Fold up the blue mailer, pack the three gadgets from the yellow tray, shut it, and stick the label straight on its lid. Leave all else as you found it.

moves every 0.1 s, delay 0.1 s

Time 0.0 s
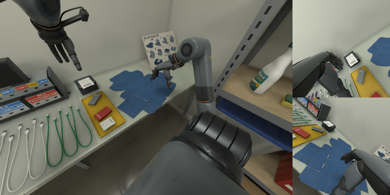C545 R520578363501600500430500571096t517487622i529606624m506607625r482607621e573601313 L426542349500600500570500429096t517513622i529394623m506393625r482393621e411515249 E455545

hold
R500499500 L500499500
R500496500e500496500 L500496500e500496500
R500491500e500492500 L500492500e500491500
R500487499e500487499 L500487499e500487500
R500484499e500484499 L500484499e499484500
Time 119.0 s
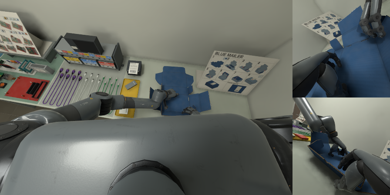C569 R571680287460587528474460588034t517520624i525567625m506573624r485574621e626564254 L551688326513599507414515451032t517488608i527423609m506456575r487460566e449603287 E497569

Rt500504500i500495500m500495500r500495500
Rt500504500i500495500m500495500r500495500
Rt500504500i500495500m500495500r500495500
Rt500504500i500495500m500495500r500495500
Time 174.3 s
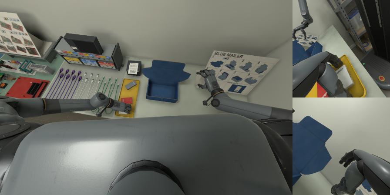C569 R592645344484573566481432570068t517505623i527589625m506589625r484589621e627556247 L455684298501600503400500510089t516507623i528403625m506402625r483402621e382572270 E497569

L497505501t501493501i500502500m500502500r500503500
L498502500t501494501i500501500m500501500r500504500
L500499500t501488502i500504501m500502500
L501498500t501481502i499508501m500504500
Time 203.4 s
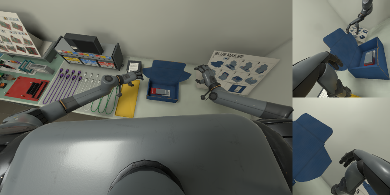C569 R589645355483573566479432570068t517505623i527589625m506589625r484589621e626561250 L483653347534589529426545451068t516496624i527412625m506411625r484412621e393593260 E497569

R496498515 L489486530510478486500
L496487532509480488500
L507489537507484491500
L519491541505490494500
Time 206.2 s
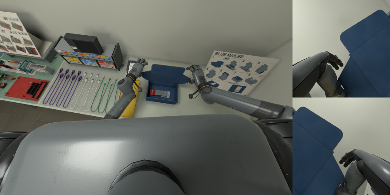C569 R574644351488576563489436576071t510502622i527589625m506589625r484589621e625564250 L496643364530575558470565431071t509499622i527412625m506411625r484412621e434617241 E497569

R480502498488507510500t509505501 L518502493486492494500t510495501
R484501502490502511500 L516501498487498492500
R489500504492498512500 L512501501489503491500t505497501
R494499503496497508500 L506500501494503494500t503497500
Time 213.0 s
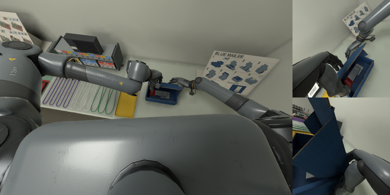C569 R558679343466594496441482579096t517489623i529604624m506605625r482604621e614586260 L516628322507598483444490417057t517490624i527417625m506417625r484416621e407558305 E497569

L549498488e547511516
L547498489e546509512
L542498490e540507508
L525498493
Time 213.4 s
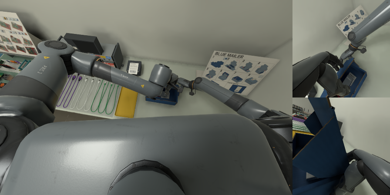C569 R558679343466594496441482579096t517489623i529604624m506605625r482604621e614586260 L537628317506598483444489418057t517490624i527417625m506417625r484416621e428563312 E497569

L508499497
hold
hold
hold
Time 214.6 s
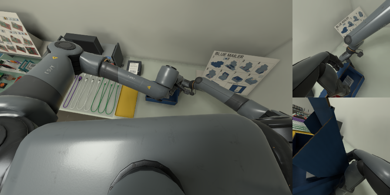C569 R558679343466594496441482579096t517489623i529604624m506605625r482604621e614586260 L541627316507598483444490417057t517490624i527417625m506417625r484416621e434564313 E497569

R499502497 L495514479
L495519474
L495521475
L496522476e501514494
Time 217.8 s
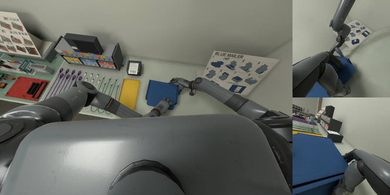C569 R558680343466594496441482579096t517489623i529605624m506605625r482604621e614587260 L537670302533592521448537423057t517490624i527416625m506416625r484415622e432595294 E497569

L504490525496500503500r500501499e501487513
L503494517r500504499
Lt499496500m500501500r500500499
Lt499487501i500504500m500502500r500504500
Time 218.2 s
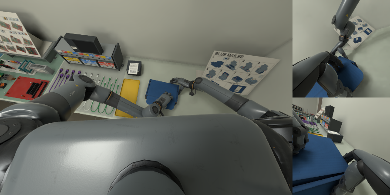C569 R558680343466594496442482579096t517489623i529604624m506605625r482604621e614586260 L538667309530594517447531421066t518499623i527416625m506417625r484414621e432590299 E497569

Lt499479500i499508500m500504499r501508500
L499497503t500474499i499510499m500506499
L499489500
L498479496t499478499
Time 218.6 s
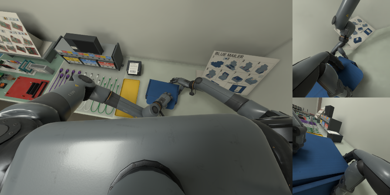C569 R558680344466594496442482579096t517489623i529604624m506605625r482604621e614586260 L538666309530594517447531421058t519496624i526425624m506418624r485421621e432590299 E497569

L497468491t499485499i500498500m500502500e492489507
L497462486t499492500i501495501m500499500e492487508
L497462484t499502500i501493501m500497501r500496500e493488507
L497466484t499508500i501492500m500495500r499494500e494491505
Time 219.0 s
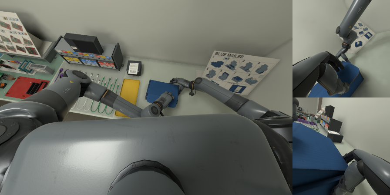C569 R558680343466594496441482579096t517489623i529602625m506605625r482604621e614586260 L537653304530594517447531421044t517482624i526423625m506421624r485422621e429586301 E497569

Ri500501500 L498480491m500496500
L499493497t500504500
Ri500502499 Li500499500
hold
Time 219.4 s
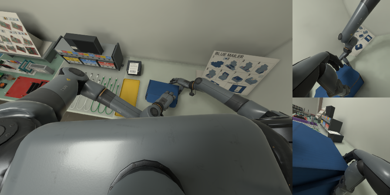C569 R558680343466594496441482579096t517489623i529602625m506605625r482604621e614587260 L536645300530594518447531421057t517490624i527417624m506416624r484417621e427583302 E497569

L499502494499501501500
Ri500501500 L496507478495502502500
L493512463492504504500e500507495
L491516458491505505500e501507495
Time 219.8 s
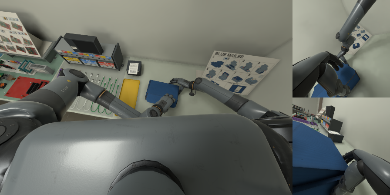C569 R558680343466594496441482579096t517489623i529604624m506605625r482604621e614586260 L535648294528595512445526421057t517490624i527417624m506416624r484416621e427584301 E497569

L492519463492505504500e502508494
L496523477495503503500e503510493
L499524492498501501500e503509494
L501522503500500499500e502507495
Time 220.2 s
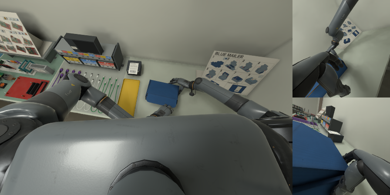C569 R558680343466594496441482579096t517489623i529604624m506605625r482604621e614587260 L532656281523597502439516422057t517490624i527417624m506416624r484416621e428588299 E497569

L502518511502500498500e501504497
L503513517504500497500e501502498
L504509520505500496500e500501499
L505506525504500496500e501499501
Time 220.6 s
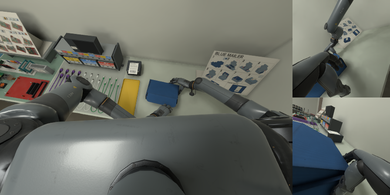C569 R558680343466594496441482579096t517489623i529605624m506605625r482604621e614587260 L533664286526596506440521423057t517490624i527417624m506416624r484421621e428590297 E497569

Ri500498501 L506504528503500497500r499493500e501496504
L506502529e502495505
Ri500497501 L506501528502500499500r499490501e503495505
Ri500497501 L506501527r499491500e503495505
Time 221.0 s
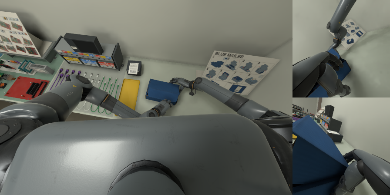C569 R558680343466594496442482579096t517489623i529605624m506605625r482604621e614586260 L536665296530595510440526424057t517490624i527417624m506416624r484420621e429589298 E497569

Ri500497501 L506501527501500499500r499492500e504495505
Ri500497501 L506502527501500499500e504495505
L505501523501500499500e504496504
L502500514
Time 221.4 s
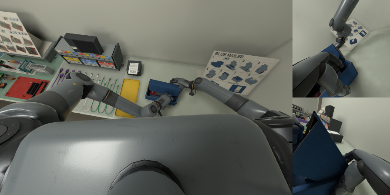C569 R558680343466594496441482579096t517489623i529604624m506605625r482604621e614586260 L538666307531594512441529425057t517490624i527417624m506416624r484414621e430588300 E497569

hold
Lr500498500
hold
Lr500499500
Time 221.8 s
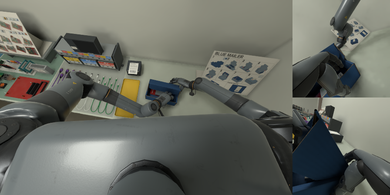C569 R558680343466594496441482579096t517489623i529603624m506605625r482604621e614586260 L539666309532594512441529425057t517490624i527417624m506416624r484414621e431587300 E497569

L500499499
L496495485498500502500r500499500
L491489468495501504500r500499500e494495503
L488486456495501504500r500501500e493497501
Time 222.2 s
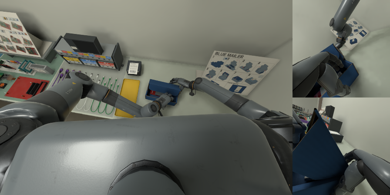C569 R558680343466594496441482579096t517489623i529603624m506605625r482604621e614586260 L537665304530595510440526424057t517490624i527417624m506416624r484414621e430587300 E497569

Ri500499500 L487485452r500501500e493502497
L491474462r500502500e493498499
L495462479e494490505
Ri500501500 L498453494e494482511
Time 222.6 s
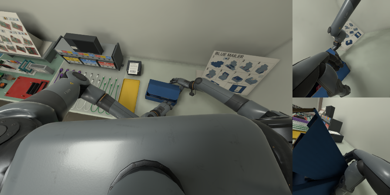C569 R558680343466594496441482579096t517489623i529602625m506605625r482604621e614587260 L533655288528596506439523424057t517490624i527417624m506416624r484415621e427587300 E497569

L501450504e495479513
Ri500501499 L506460519503500498500e496480512
L511476533506500495500e498485508
L514495543508500494500e499493504
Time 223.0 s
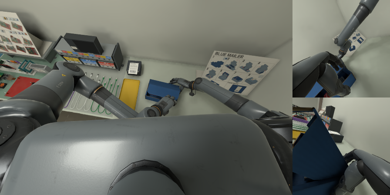C569 R558680343466594496441482579096t517489623i529603625m506605625r482604621e614587260 L534637292529595509440526425057t517490624i527417624m506416624r484416621e425578305 E497569

L516507546509500493500e502500501
Ri500504499 L515512546509500492500e504505498
L513512542509500493500e504508497
L508509526506500495500e503507497
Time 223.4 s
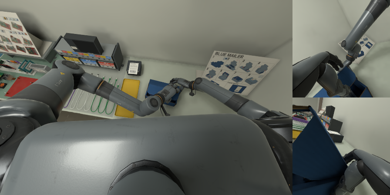C569 R558680343466594496441482579096t517489623i529602625m506605625r482604621e614587260 L541639312539590521443541429057t517490624i527417624m506416624r484416621e426577306 E497569

hold
hold
L500500499
L500501500
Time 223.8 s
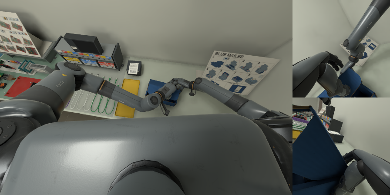C569 R558680343466594496441482579096t517489623i529604624m506605625r482604621e614587260 L543641317542588524444546430057t517490624i527417624m506416624r484416621e427579305 E497569

L498507503499501501500
L496514505497501502500
L495519502499501501500
L495522495503501498500e499514491
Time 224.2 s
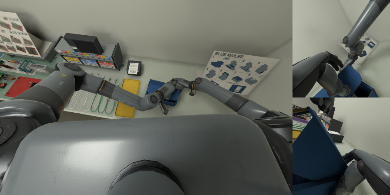C569 R558680343466594496441482579096t517489623i529604624m506605625r482604621e614587260 L542645318540589522443543430057t517490624i527417624m506416624r484416621e426579305 E497569

L496524494507500495500e501520486
L498524497509500493500e503522484
L500522504507500494500e505517489
L502518511504500496500e507509495
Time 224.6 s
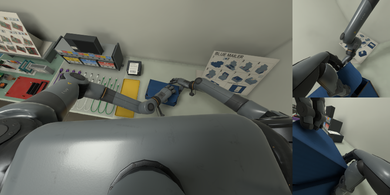C569 R558680343466594496441482579096t517489623i529604624m506605625r482604621e614587260 L541655317547583530446554435057t517490624i527417624m506416624r484416621e427587300 E497569

L504510518499500501500t499500499e507500502
Ri500499500 L506503520494500505500e506493508
Ri500499500 L505500514495500504500e504493507
Lt498497500
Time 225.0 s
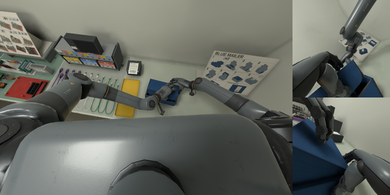C569 R558679343466594496441482579096t517489623i529604624m506605625r482604621e614586260 L543658323545585528445551433060t517493623i527417624m506416624r484416621e429588300 E497569

Lt498496500
Lt498495500
Ri500502499
L500500502498500502500t498494500
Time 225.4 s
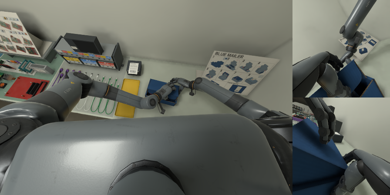C569 R558679343466594496441482579096t517489623i529602625m506605625r482604621e614586260 L543658323545585527445550433060t517493623i527417624m506416624r484416621e430587300 E497569

Ri500503499 L501501503494500505500t498494501
L502504503492501507500
Ri500503499 L502508500493501507500
Ri500503499 L500512497493500506500t499496500
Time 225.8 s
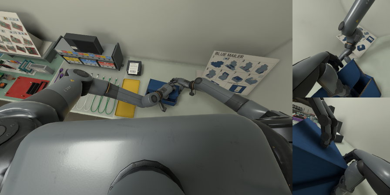C569 R558680343466594496441482579096t517489623i529603624m506605625r482604621e614586260 L543660324539590519441540429057t516490624i527417624m506416624r484416621e431585302 E497569

L500512496491500507500
L500511496490500509500t500496500
L502508499488500511500e518479516
L502506498486501511500m500503501e521474518
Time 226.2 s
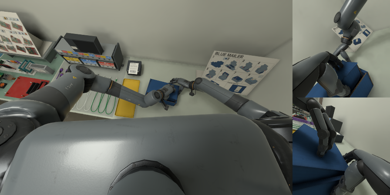C569 R558680343466594496441482579096t517489623i529606624m506605625r482604621e614587260 L543664322528596507438524425059t516491624i527416624m506414624r484416621e435582305 E497569

Ri500499500 L501504493486501512500t500494500
L499505487486501512500
Ri500499500 L499506485485501512500t500491499m500506501
L498506488487500510500t500496499m500507500
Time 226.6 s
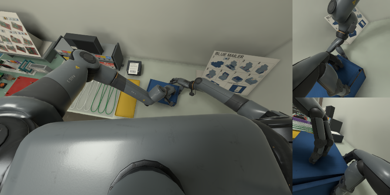C569 R558680343466594496441482579096t517489623i529602625m506605625r482604621e614587260 L542665318513599488436499423056t516488624i527417624m506414625r484416621e443572311 E497569

L499506492491500507500t500502500m500505501
L499506495495500504500t500505500m500502500
Lm500498500
Ri500504498 Lr500502501
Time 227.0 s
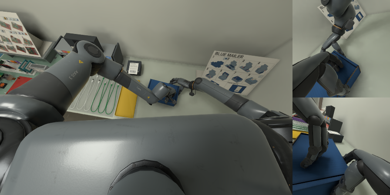C569 R558680343466594496441482579096t517489623i529601625m506605625r482604621e614587260 L542666316504598479437487424055t516489623i527417624m506419625r484414620e450565314 E497569

Lm500497500
Ri501505498 Lr500503501
R503497501499503501500 L496499498t500494500i499505500m500505500r501506501
R511492504498509503500i501506498 L492484499t500489500i499511500m500511500r501511501e494482506
R517481504498511503500i500504499 L485471503498500500500t500488500i499512500m500512500r501512500e486470509
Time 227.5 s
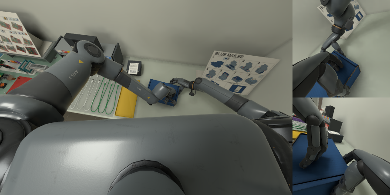C569 R558679343465594496443482580096t517489623i529602625m506605625r482604621e614586260 L541666315504598479437486424056t517489623i527417624m506417625r484416621e449565314 E497569

R517467498i500502499 L474469505t500489500i499512500m500512500r501512500e475467508
R515465489502496499500i500499501 L465473506t500492500i500504500m500505500r501506500
R511477478507486496500 L459477507t500498500i500504500m500504500r501506500
R509491470510480495500 L459481507t500498500i500502500
